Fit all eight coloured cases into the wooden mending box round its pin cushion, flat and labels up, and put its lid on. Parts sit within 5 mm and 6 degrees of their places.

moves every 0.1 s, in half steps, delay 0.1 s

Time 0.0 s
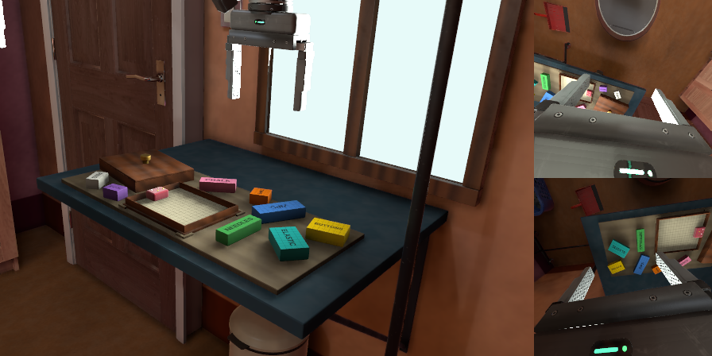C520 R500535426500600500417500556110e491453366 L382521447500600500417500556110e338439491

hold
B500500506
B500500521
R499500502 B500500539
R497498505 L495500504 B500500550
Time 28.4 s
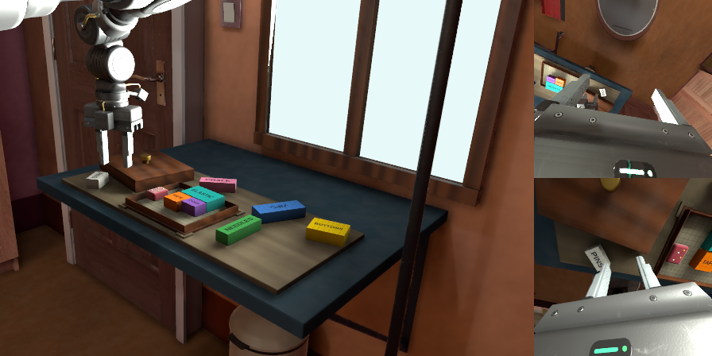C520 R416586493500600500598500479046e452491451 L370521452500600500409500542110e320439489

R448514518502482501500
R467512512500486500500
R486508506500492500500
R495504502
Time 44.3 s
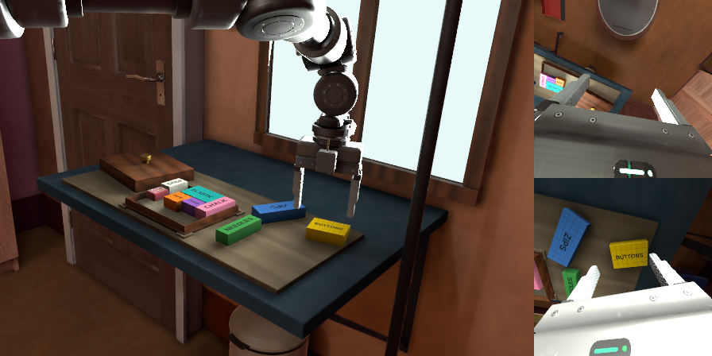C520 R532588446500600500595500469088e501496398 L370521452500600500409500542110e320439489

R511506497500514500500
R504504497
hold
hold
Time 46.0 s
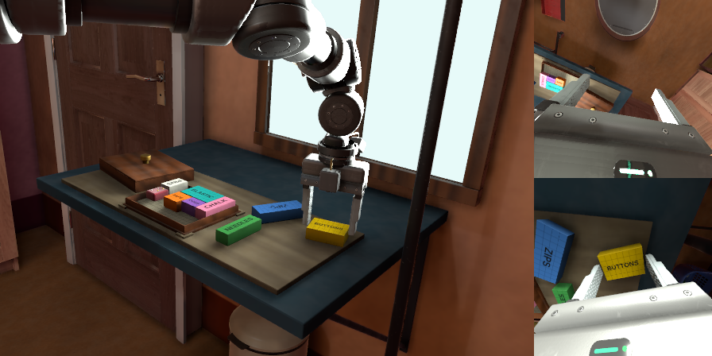C520 R533595445500600501593500463071e500501398 L370521452500600500409500542110e320439489

hold
R498500499
hold
hold
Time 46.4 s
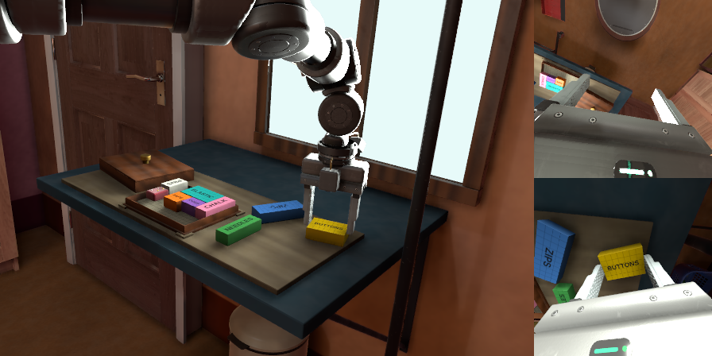C520 R533595445500600500593500463071e500501399 L370521452500600500409500542110e320439489

hold
R500488500
R498472499
R486458501500504500500
R467452503500508500500
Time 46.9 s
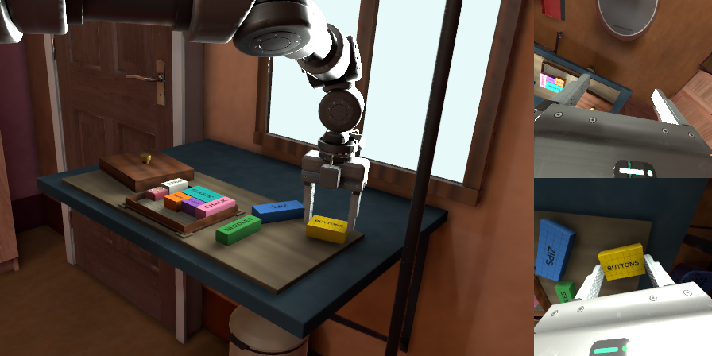C520 R533591445500600500593500463071e501498397 L370521452500600500409500542110e320439489

R441456505500510500500
R418464509500510500500
R402478510500512500500
R393492509500512500500e503488486
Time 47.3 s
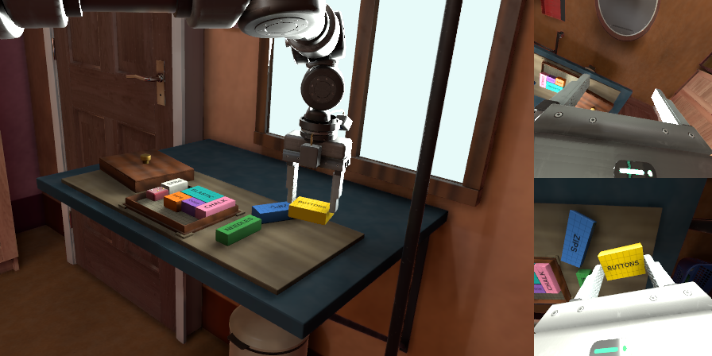C520 R519583447500600500590500456071e502493391 L370521452500600500409500542110e320439489

R391500510499512502500
R390500512499512502500e496488512
R390500512502512501500e492488523
R391500510502512501500e491488527
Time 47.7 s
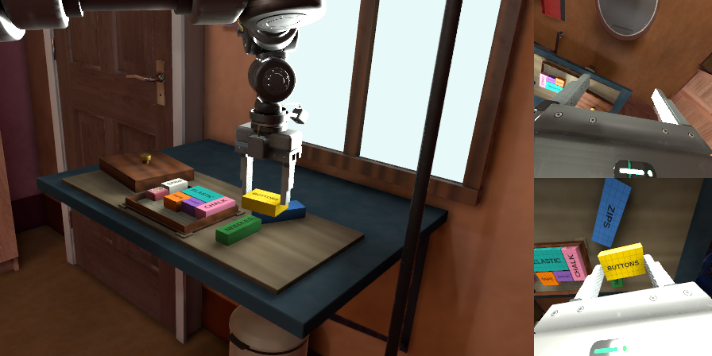C520 R497583449501600501586500449071e502491393 L370521452500600500409500542110e320439489

R392500509499512502500
R393502509499512502500
R404504511499512502500
R417510508499512502500
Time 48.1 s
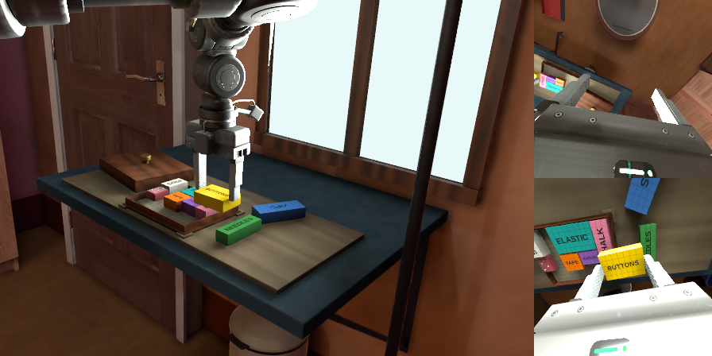C520 R475583451501600501581500441071e499491402 L370521452500600500409500542110e320440489

R441510505500510500500
R462510503502508501500
R483508502
R494506499
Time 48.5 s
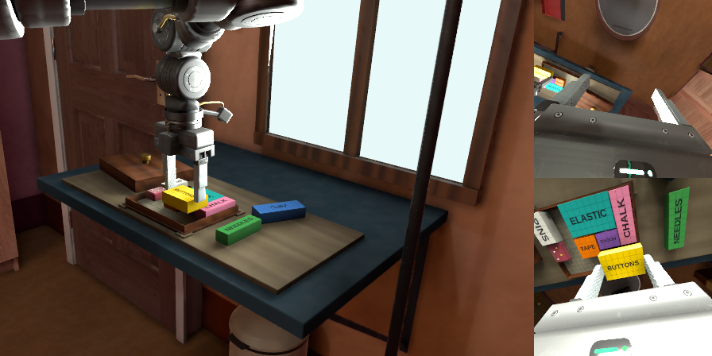C520 R464585452501600501577500436071e497493407 L370521452500600500409500542110e320440489

R498504499
hold
hold
hold
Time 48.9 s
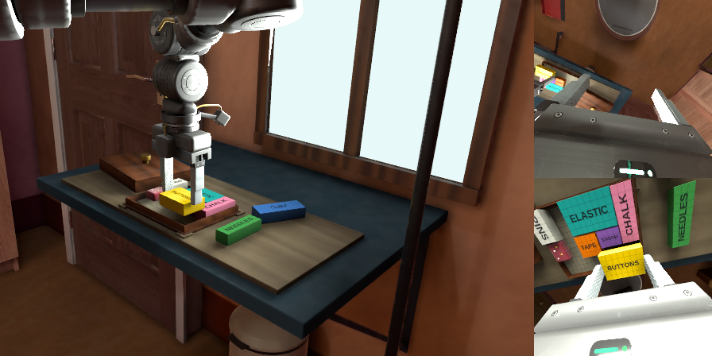C520 R464586452500600501577501436071e497494407 L370521452500600500409500542110e320440489

R502502501
R503506499498500499500
R501512498
R500516500
R499518502
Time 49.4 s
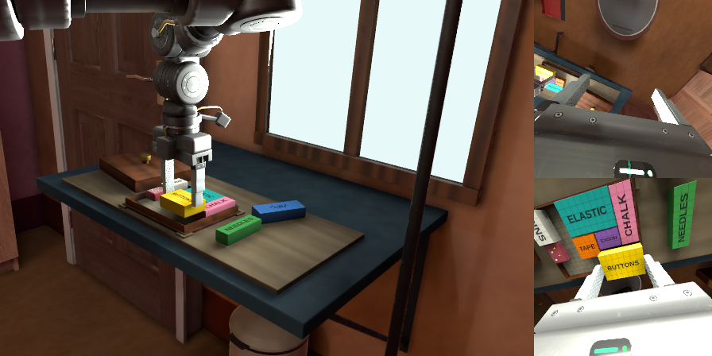C520 R464588452501600500577500436071e496495407 L370521452500600500409500542110e320440489

R500520500
R498520499
R500516500
R500512500
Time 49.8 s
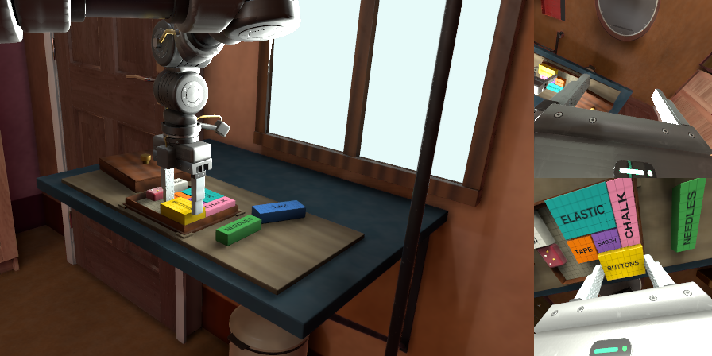C520 R464592452501600500577500436071e496498408 L370521452500600500409500542110e320440489

R500508500500500500507
hold
hold
hold
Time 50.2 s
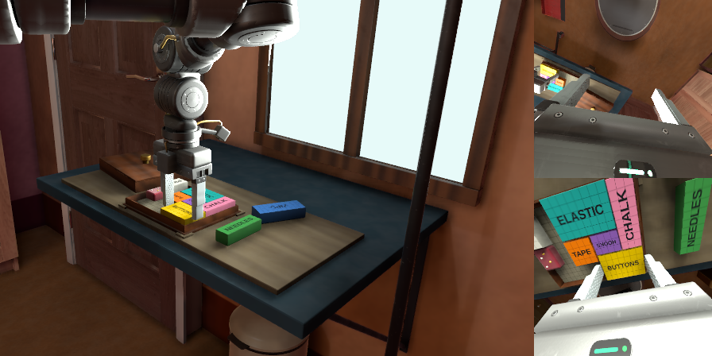C520 R464593452501600500577500436078e496498408 L370521452500600500409500542110e320440489

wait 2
R500488500
R502474501500500500479
R513462505500506500500e506470489
R529460509500514500500e505470487
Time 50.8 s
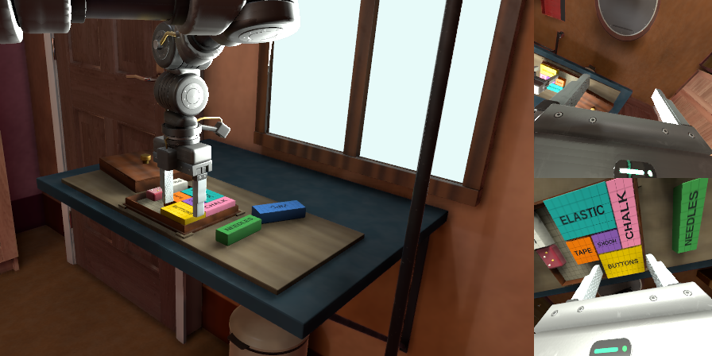C520 R464590452501600500577500436069e496495407 L370521452500600500409500542110e320440489

R557472516500520500500e507478483
R579490521500522500500
R593500524500522500500
R601502528500522500500
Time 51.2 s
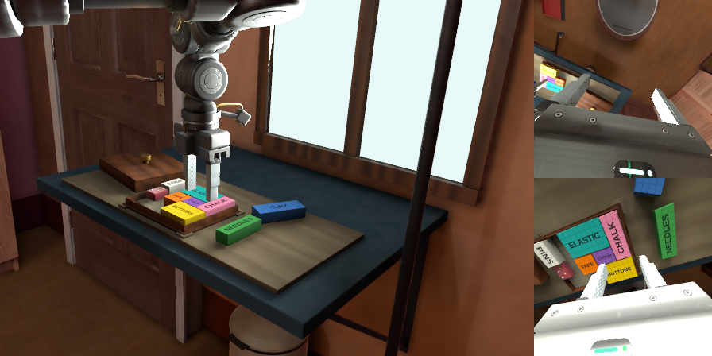C520 R475585455501600500568500427057e498492404 L370521452500600500409500542110e320439489

R602500529500524500500
R601500528500524500500
R593506526500524500500
R578514523500522500500
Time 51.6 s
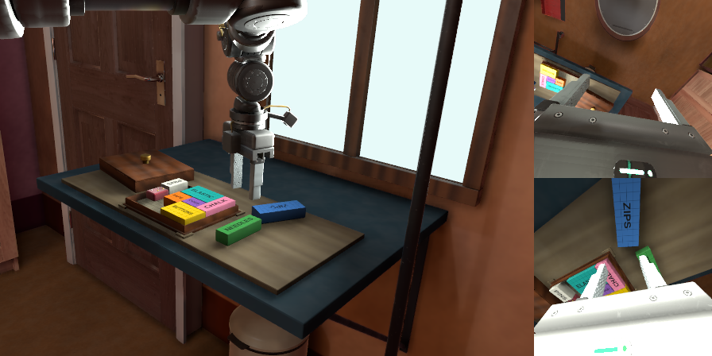C520 R496586461500600500555500417057e498494405 L370521452500600500409500542110e320439489

R557514516501518498500
R536512510501514498500
R515508506501508498500
R505504503
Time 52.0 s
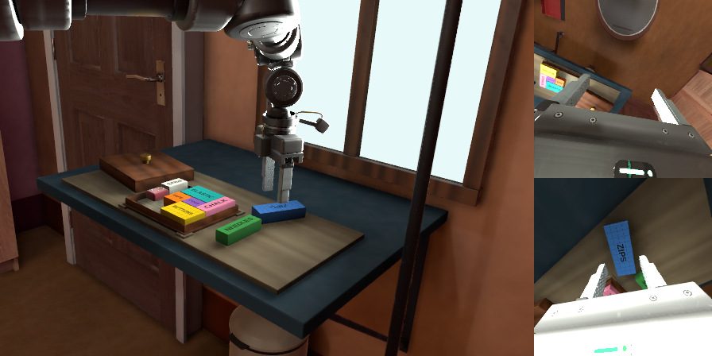C520 R509588465500600500543500410057e496497409 L370521452500600500409500542110e320439489

hold
hold
hold
R500508500
R498516499
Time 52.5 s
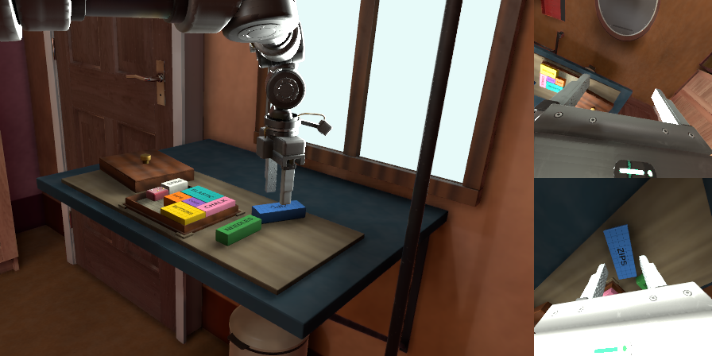C520 R509589465500600501542500409057e495497409 L370521452500600500409500542110e320439489

R498524499
R500524500
R500520500
R500512500
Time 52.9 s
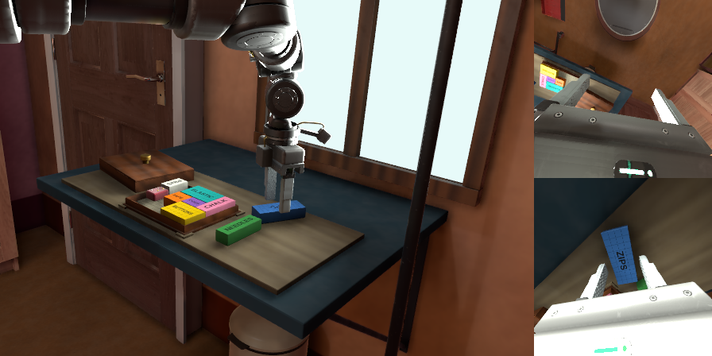C520 R509594465500600500542500409057e495500410 L370521452500600500409500542110e320439489

R498506499498502499500
hold
R500500500500500500500
R500500500500500500480
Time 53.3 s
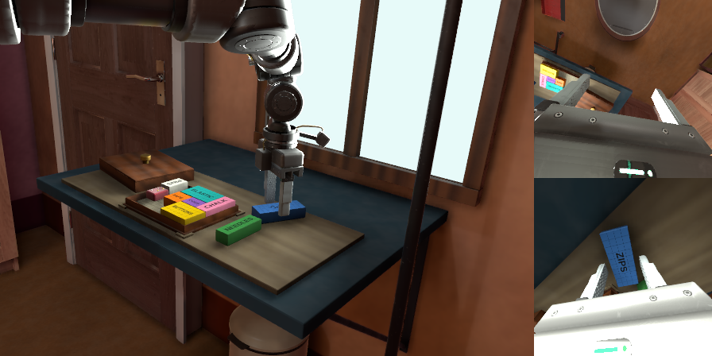C520 R509595465500600500542499409057e495501411 L370521452500600500409500542110e320439489

hold
hold
hold
hold
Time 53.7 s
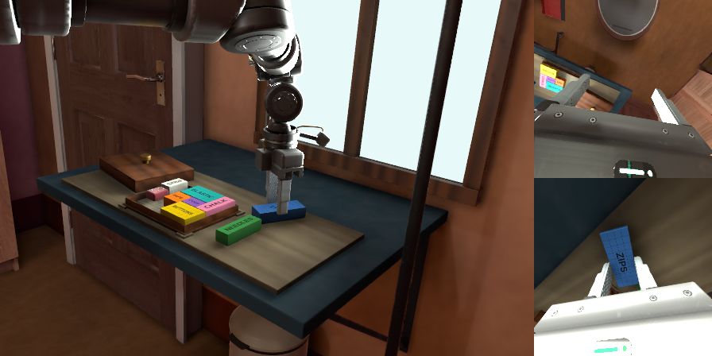C520 R509595465500600500542499409039e495501411 L370521452500600500409500542110e320439489

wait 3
R500486500
R500472500
R500458500
R498454499
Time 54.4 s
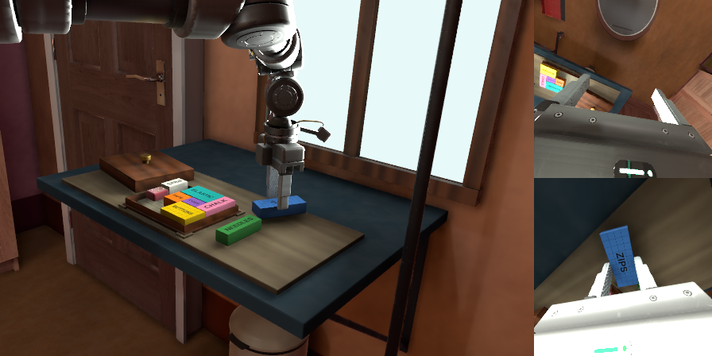C520 R509590465500600500542500409039e495498410 L370521452500600500409500542110e320439489

R488456501500510500500
R474466502500522500500e505476491
R452480502500530500500e499472497
R435492500499534502500e498480499
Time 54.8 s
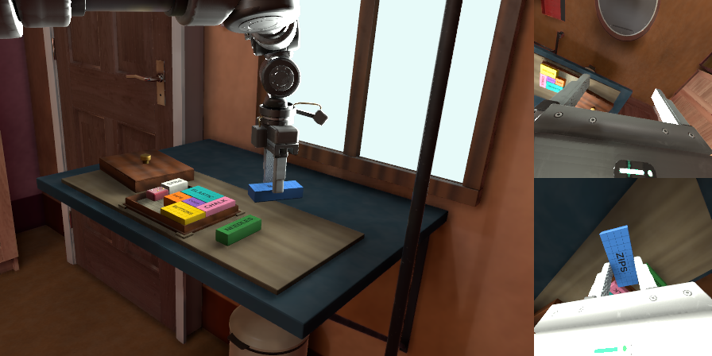C520 R504583465501600500530500404039e496492408 L370521452500600500409500542110e320439489

R420498501499538502500
R418498502500538500500e497496505
R416500501500538500500e494494511
R413500502500538500500e492494516
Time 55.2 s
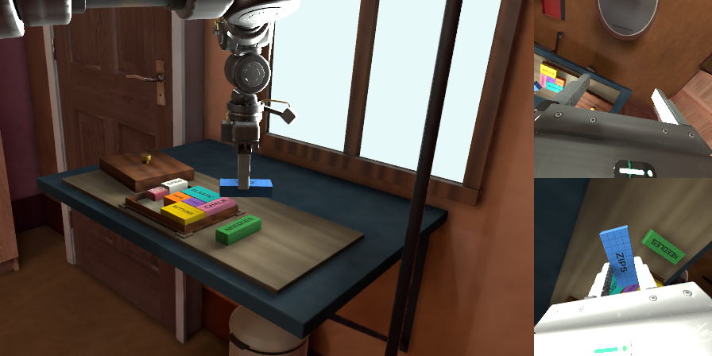C520 R487583465501600500503500400039e495491410 L370521452500600500409500542110e320439489

R413500502499538502500e490500519
R413500502499538502500e483492527
R413500502500538500500e478486534
R413500502500538500500
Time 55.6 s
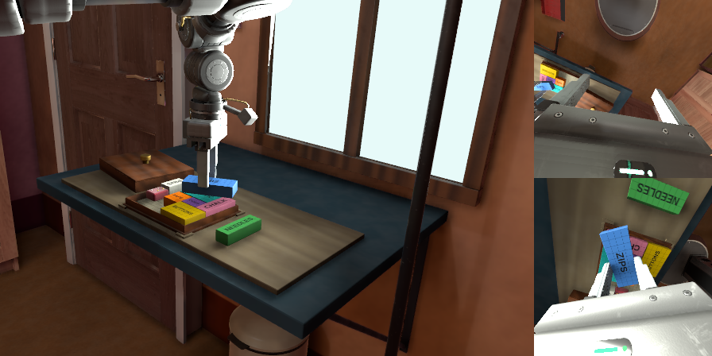C520 R470583466501600500476500403039e492490415 L370521452500600500409500542110e320440489

R413500502499538502500
R416500501499538502500e473494538
R423504500500538500500e466488543
R434508501500538500500e472496537
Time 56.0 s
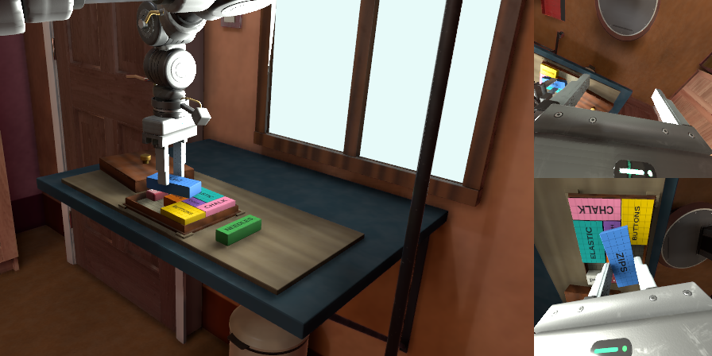C520 R452583466500600500451500413039e486489423 L370521452500600500409500542110e320439489

R452510502499534502500
R470510500499526502500
R487510500500514500500
R496508500
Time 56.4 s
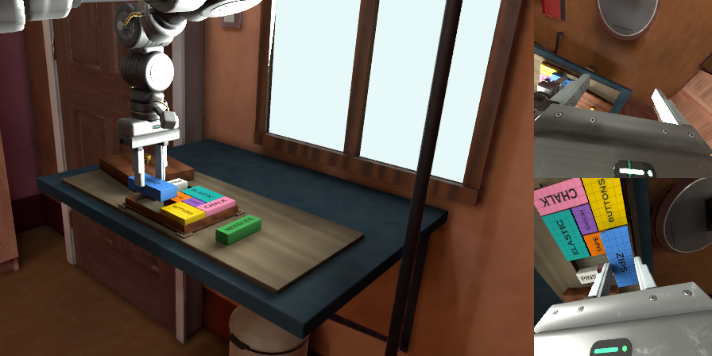C520 R445585466500600499436499423039e483490427 L370521452500600500409500542110e320439489

hold
hold
hold
R501502498
R501506498
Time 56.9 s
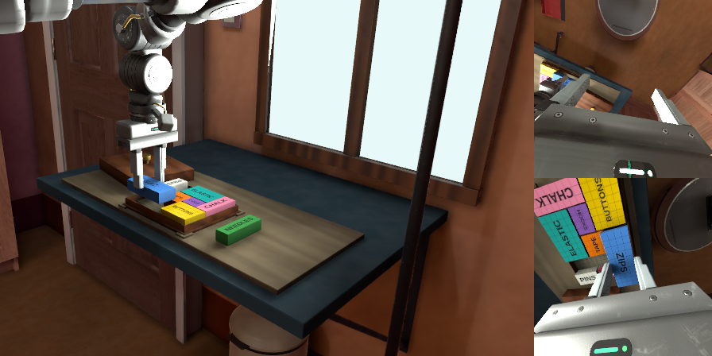C520 R445586466500600499436500423039e483491427 L370521452500600500409500542110e320439489

R500512500
R500516500
R500518500
R498520499
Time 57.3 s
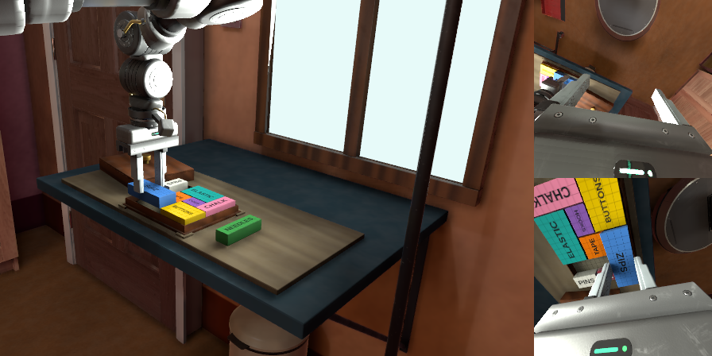C520 R445589466500600499436500424039e483493428 L370521452500600500409500542110e320439489

R498520499
R500518500
R500512500
R500508500500500500507
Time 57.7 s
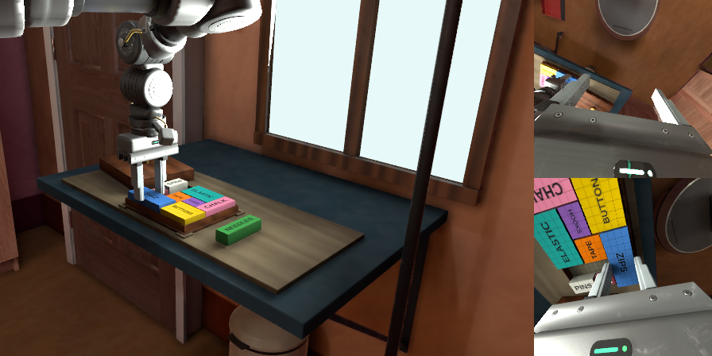C520 R445593466500600499436500423039e483496428 L370521452500600500409500542110e320439489

hold
hold
hold
hold
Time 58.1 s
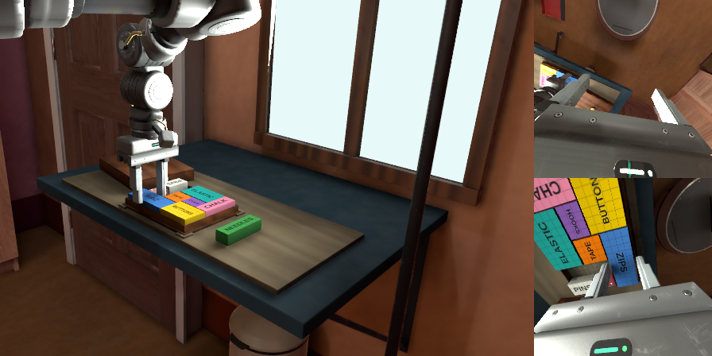C520 R445594466500600499436500423046e483496428 L370521452500600500409500542110e320439489

hold
R500488500
R500474500
R506462497500490500500
R513458493500478500500
R523472487500468500500
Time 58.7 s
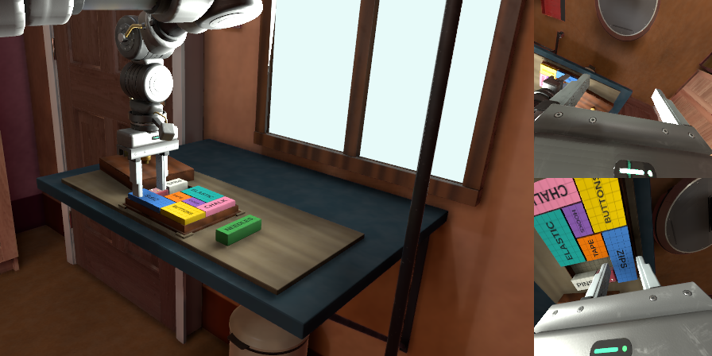C520 R446588466500600499439500420046e484492426 L370521452500600500409500542110e320439489

R533490484500464500500e518482475
R541500478500460500500
R544498480500460500500
R545500479500460500500
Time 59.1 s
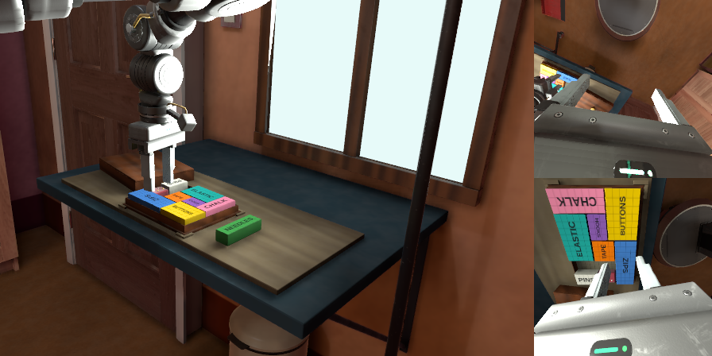C520 R453586462500600500462500407046e488489420 L370521452500600500409500542110e320439489

R543500478500462500500
R543500478500462500500
R543500478500462500500
R545500479500460500500
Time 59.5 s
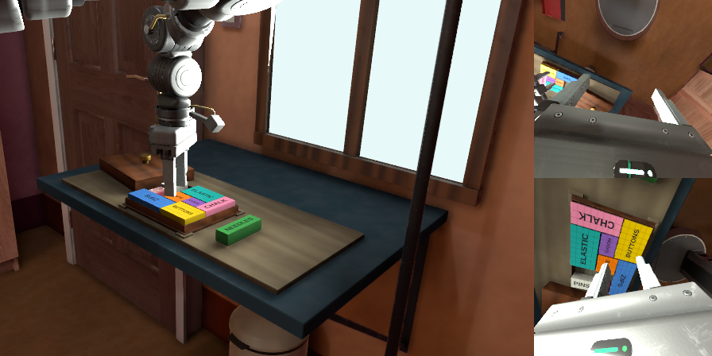C520 R462586458500600500489500401046e493488413 L370521452500600500409500542110e320439489

R543500478500460500500
R543500478500462500500e515490467
R542500479500462500500
R545498479501460498500
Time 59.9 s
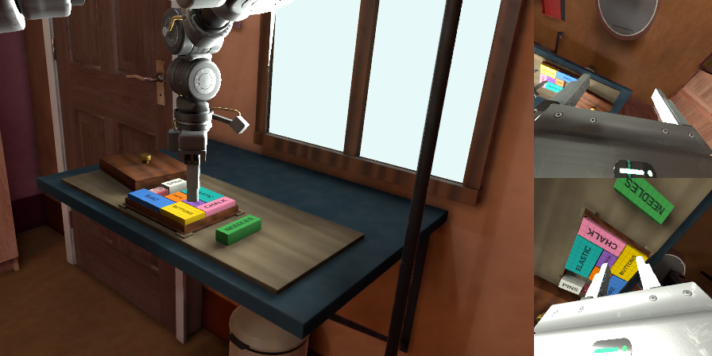C520 R471586453500600500517500402046e497487405 L370521452500600500409500542110e320440489

R543498478501460498500
R543500478500462500500
R543500478500462500500
R544500480500462500500e514508465
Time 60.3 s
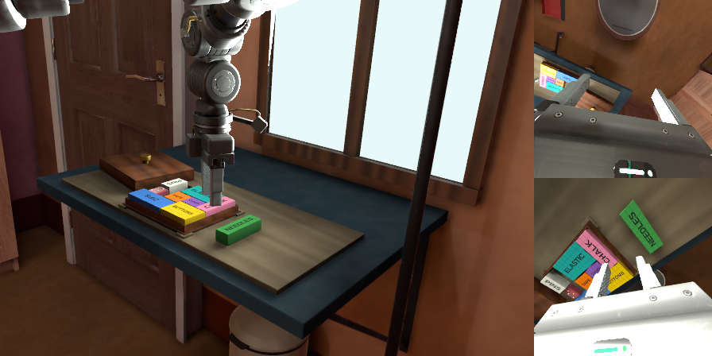C520 R479585449500600500541500409046e499486400 L370521452500600500409500542110e320439489

R542500479500460500500e514512465
R540508480500460500500
R534514482500462500500
R524514488500468500500
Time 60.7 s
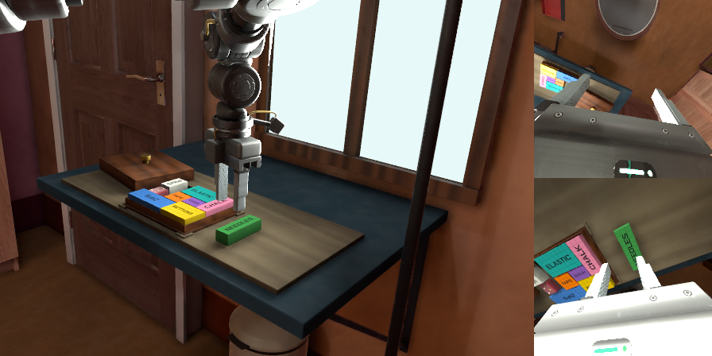C520 R488586445500600500565500424046e502488393 L370521452500600500409500542110e320439489

R515510492500474500500
R506506497
R501504498501496498500
hold
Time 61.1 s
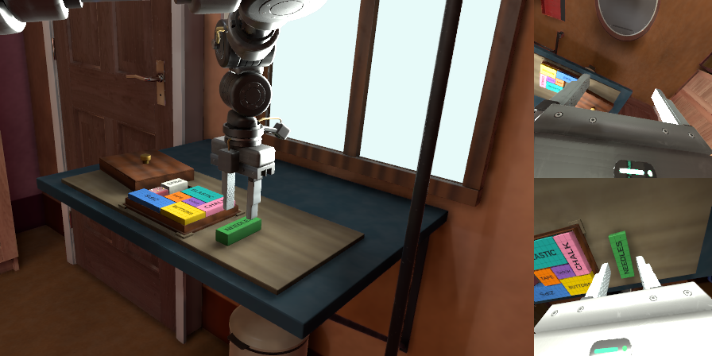C520 R492589443500600500578500437046e502489391 L370521452500600500409500542110e320439489

R500500500500500500500
R499500502
hold
hold
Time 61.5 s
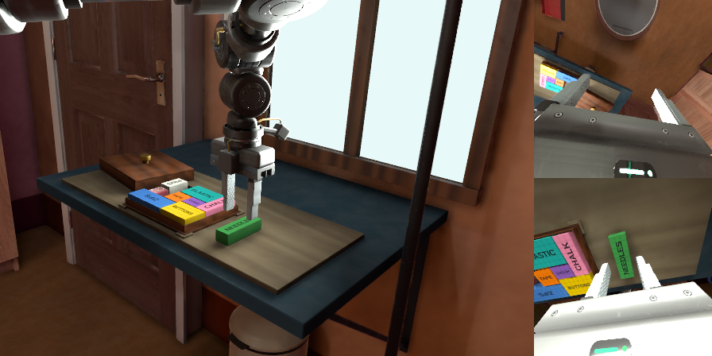C520 R492589443500600500578500437046e502489391 L370521452500600500409500542110e320439489

hold
R500508500
R501516498
R501522498
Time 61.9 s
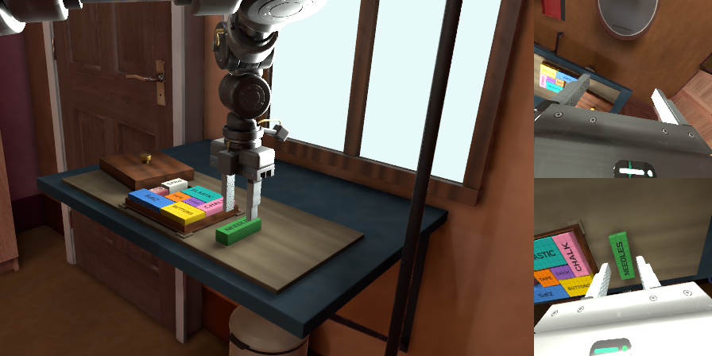C520 R492590443500600500578500437046e502490391 L370521452500600500409500542110e320439489

R500522500
R499518502e502520501
R498514499e500524500
hold
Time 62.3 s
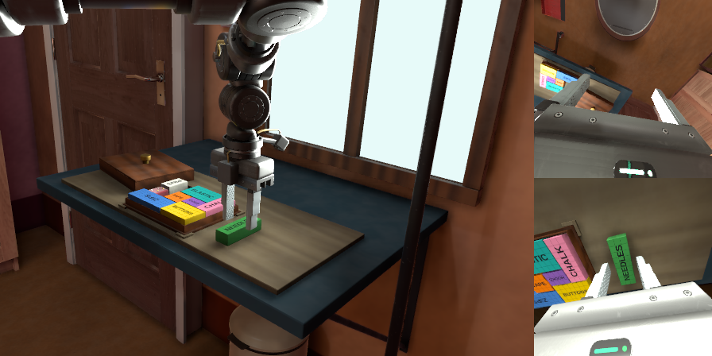C520 R492594443500600500578500437046e502494392 L370521452500600500409500542110e320439489

hold
hold
R498500499500500500480
hold
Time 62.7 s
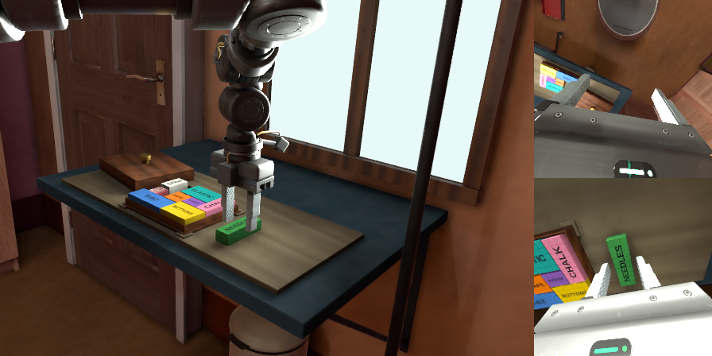C520 R492595443500600500578500437046e502495391 L370521452500600500409500542110e320440489

hold
hold
R500500500
hold
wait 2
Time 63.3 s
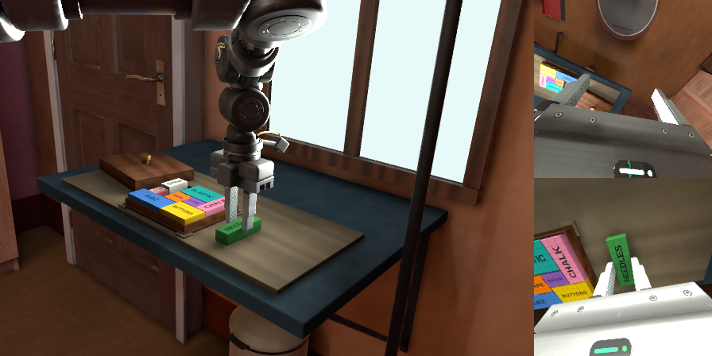C520 R492595443500600500578500437029e502495391 L370521452500600500409500542110e320440489

R500500500500500500508
hold
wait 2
R500492500
R500478500
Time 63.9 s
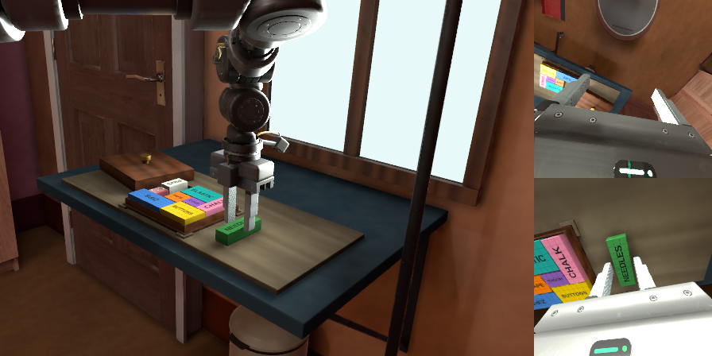C520 R492595443500600500578500437037e502494391 L370521452500600500409500542110e320440489

R500466500500500500509
R498464499
R500474500
R499492502
